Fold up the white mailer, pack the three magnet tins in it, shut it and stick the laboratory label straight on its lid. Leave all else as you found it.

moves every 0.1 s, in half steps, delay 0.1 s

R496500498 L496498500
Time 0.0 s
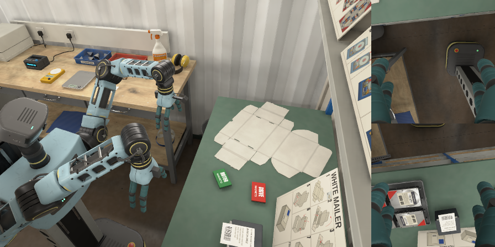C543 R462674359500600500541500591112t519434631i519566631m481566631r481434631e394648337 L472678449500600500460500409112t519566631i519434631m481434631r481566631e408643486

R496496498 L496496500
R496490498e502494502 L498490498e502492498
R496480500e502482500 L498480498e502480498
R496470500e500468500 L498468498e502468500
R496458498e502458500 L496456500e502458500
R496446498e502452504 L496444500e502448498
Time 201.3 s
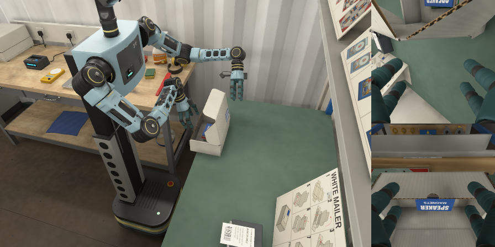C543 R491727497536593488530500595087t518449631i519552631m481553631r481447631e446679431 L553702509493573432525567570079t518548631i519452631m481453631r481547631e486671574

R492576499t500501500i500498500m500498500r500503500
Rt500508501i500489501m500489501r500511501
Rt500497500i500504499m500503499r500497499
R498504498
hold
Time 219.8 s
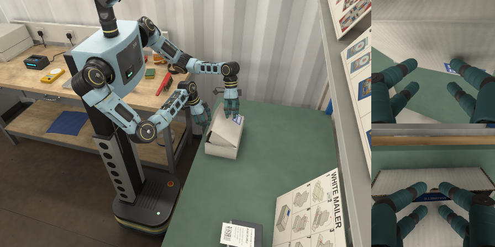C543 R514722488538592497528492596014t519485631i519515631m481515631r481484631e446679430 L545712489505591459534537586041t519529631i519472631m481472631r481528631e484677559

R517518510 L492510503t500502500
R509522505 L490512503
R502520502 L488514503
R496516500r500502500 L488516503
R492510499 L488518503t501501500
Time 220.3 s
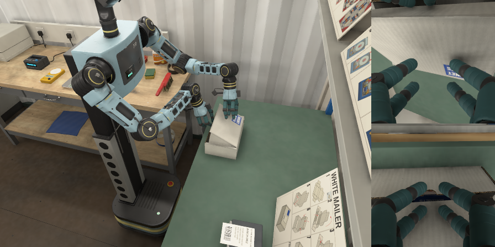C543 R516726489538592497528492596014t519485631i519515631m481515631r481483631e447679432 L544714489505591459535537586041t518529631i519472631m481472631r481528631e483678560

R487506496 L486518504
R483498492 L488516503t501502501
R483490490 L488514501
hold
R491492495
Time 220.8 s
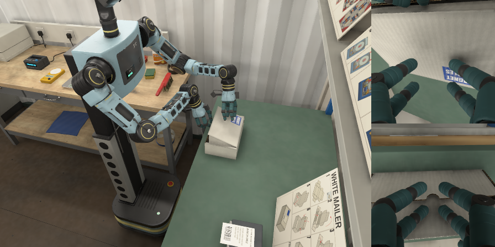C543 R513726488538592497527492596014t519485631i519515631m481515631r481486631e445680430 L542716490505591459535537586040t518528631i519472631m481472631r481528631e482679561

Rr500499500
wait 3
Rr500499500
R496500499 Lt501502500
hold
hold
R470488482 L494504501
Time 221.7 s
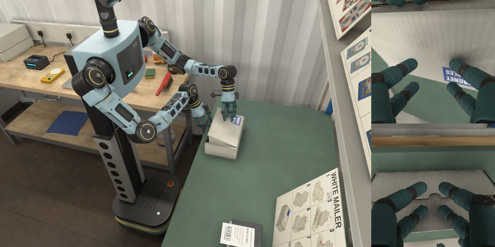C543 R513726488538592497527492596014t519485631i519515631m481515631r481485631e445680430 L542717490505591459535537586040t519529631i519472631m481472631r481528631e482679561

R443476463 L492508501
R424452443 L488518501
R420434427 L486524502
R421420419 L486532502
R427418418 L490532501
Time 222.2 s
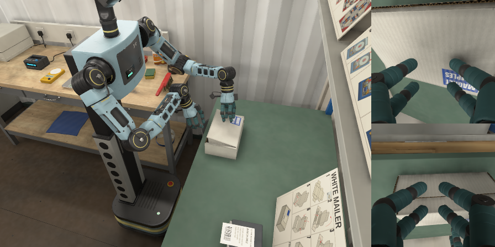C543 R499715476539592498527491596014t519485631i519515631m481515631r481485631e437681417 L541721490505591459534537586041t519529631i519472631m481472631r481528631e480680561

R446438440 L492528501
R470464465 L494524501e491506491
R486484486 L494518501
L496512500
L498492502t500501500
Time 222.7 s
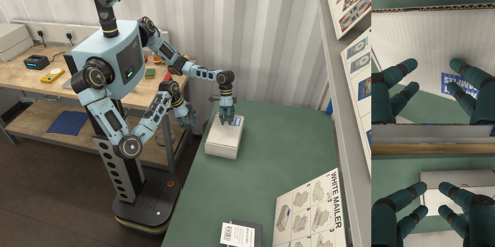C543 R494709471538592497527492596014t519485631i519515631m481515631r481485631e434680410 L540724490504591459534537586041t519529631i519472631m481472631r481528631e478681561

L498470500
L498450500
L498444500t499499500
L498456500
hold
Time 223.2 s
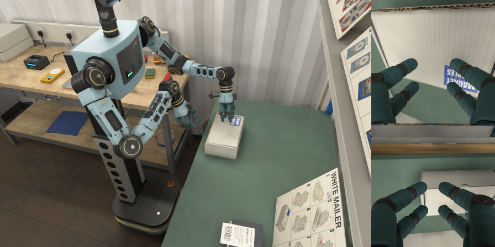C543 R494709470538592497527492596014t519485631i519515631m481515631r481485631e434680410 L540717490505591459534537586041t518529631i519472631m481472631r481528631e480680561

L498490500500500502500t500499500
hold
hold
hold
R503504457509512495500t500499500i500502500m500502500r500499500 L507494507504516500500t500498500i500503500m500503500r500497500
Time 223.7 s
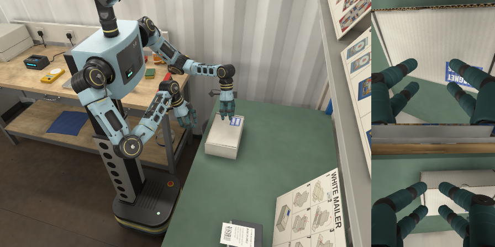C543 R494709470538592497527492596014t519485631i519515631m481515631r481485631e434680410 L540716490504591459534537586040t518528631i519472631m481472631r481528631e480680561

R506508417517524490500t500497500i500503500m500503500r500497500 L516492516510530497500t500495499i500508499m500508499r500492499
R509510380524532485500 L523488525514542496500t500495500i500504500m500504500r500496500
R508512366526536483500t500497500i500503500m500503500r500496500 L526488527516546496500t500497499i500504499m500504499r500495499
R509512362528536480500 L526488529516548498500t500497501i500503501m500502501r500498501
R509510362528536480500t500497500i500503500m500503500r500497500 L526488531516550498500t500499500i500503500m500503500r500497500
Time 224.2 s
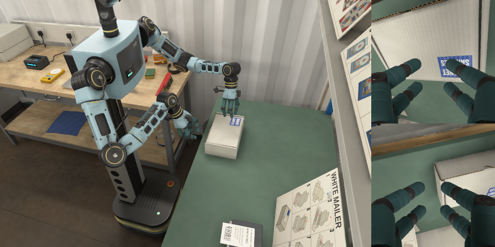C543 R496711450546589502544475586021t519481631i519519631m481519631r481481631e418676395 L544714495496594467556530578029t518523631i519478630m481478630r481522630e487674560

R509510364526538481500 L528488531516550498500t500495499i500508498m500508498r500492498
R509510364526538481500t500497500i500503500m500503500r500497500 L528488531516550496500t500495500i500504500m500504500r500495500
R510510366526538481500 L528486531518548496500i500503501m500503501
R509510364528536480500t500497500i500503500m500503500r500497500e433422448 L526488531518548496500t500497501i500502501m500502501r500498501
R509510364528536480500e444424457 L526488531518548496500t500496501i500503501m500503501r500497501
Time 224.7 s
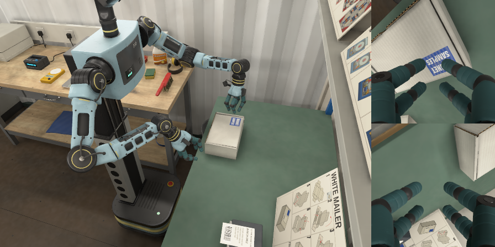C543 R498714420559581505560452564030t519477631i519523631m481523631r481477631e400663383 L551712501488598482581520555018t518517631i519483631m481483631r481516631e495666557

R509510364528538480500t500497500i500503500m500503500r500497500e453430465 L526488531516548496500t500499500i500502500m500502500r500498500
R510510366528538480500 L526486531516550498500t500495498i500507498m500507498r500493498
R510510366528538480500t500497500i500503500m500503500r500497500 L524488529516546498500t500498500i500501500m500501500r500499500
R510510366526538481500 L517490522512534499500t500495499i500505498m500505498r500495498
R510510366526538481500t500497500i500503500m500503500r500497500 L510494515t500498501i500502501m500502501r500499501
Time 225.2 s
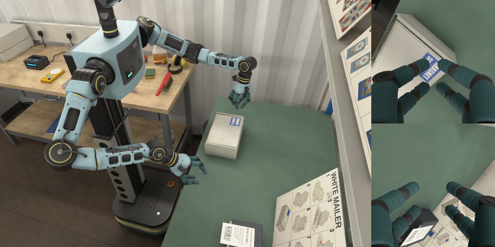C543 R500716396569572504566435539036t519473631i519526631m481526631r481474631e392650377 L555710506486599494594515531009t518513631i519487630m481487630r481512630e500659553

R510510366526538483500 Lt500499499i500503499m500503499r500497499
R510512366528538482500t500497500i500503500m500503500r500497500 Lt500499500i500500501m500500501r500500501
R512512366528538482500 Lt500497499i500503499m500503499r500497499
R510512370528538480500t500497500i500503500m500504500r500497500 Lt500501501i500498501m500498501r500502501
R511510374524536483500i500503500 Lt500499500i500504499m500504499r500496499
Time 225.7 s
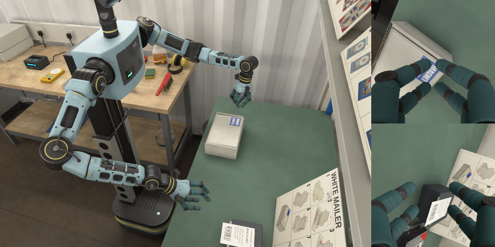C543 R503719367578562498562422505044t519469631i519530631m481530631r481470631e393647376 L556710507486599496595514528004t518511630i519490630m481490630r481510630e500658553

R509508378522536483500e523520503 Lt500501501i500499501m500499501r500501501
R508504402517528488500e515534510 Lt500497499i500504499m500504499r500496499
R503504439e507532511 Lt500501500i500498501m500498501r500502501
R499502474505508495500
hold
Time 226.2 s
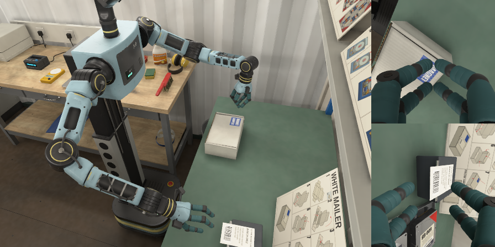C543 R504720352581558492557418489046t519468631i519531631m481531631r481469631e395650377 L556710507486599496595514528004t518511630i519491631m481491631r481509630e500658553

hold
hold
hold
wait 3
R499498506
L499500504
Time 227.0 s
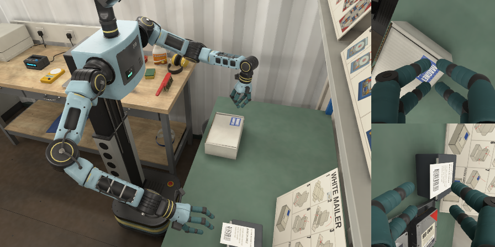C543 R504720352582557492556418488046t519468631i519531631m481531631r481469631e395650377 L556710507486599496595514528006t518511631i519489631m481489631r481510631e500658553

hold
hold
R498496502
hold
hold
R511510505497500488500t500502500i500498500m500498500r500502500
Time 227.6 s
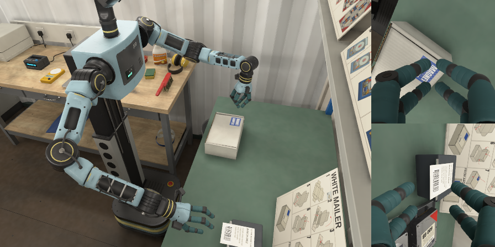C543 R505719352582557492556418489046t519469631i519531631m481531631r481469631e395650377 L556710507486599496595514528006t518511631i519489631m481489631r481510631e500658553

R518522502493500475500t500505499i500493499m500493499r500507499
R522536497492502465500t500505500i500495500m500495500r500505500
R517542490491504461500t500504499i500495499m500495499r500505499
R513548488491504461500t500508498i500489497m500489497r500511497
R517550492491504461500t500505500i500495500m500495500r500505500
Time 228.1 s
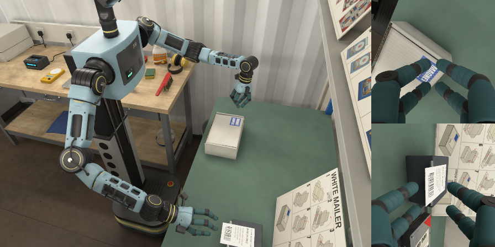C543 R510725351591539490539408493033t519475630i519524630m481524630r481476630e398675394 L556710507486599496595514528006t518511631i519489631m481489631r481510631e500658553

R542546495491504461500
R562538498491504463500t500502501i500499501m500499501r500500501
R559524507t500502500i500497500m500497500r500503500
R542510511496502484500t500502500i500499500m500499500r500501500
Rt500504499i500494499m500494499r500506499
